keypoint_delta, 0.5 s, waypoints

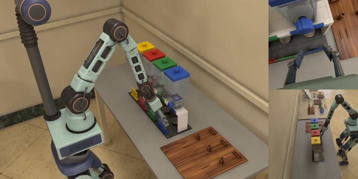R 75 1111 1299, 32 94 11, 43 -4 -90, 79. Base. Camera 1945, -4 57 82, 100 8 0

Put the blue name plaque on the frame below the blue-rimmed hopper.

R503510493498495504494504514 B500500500
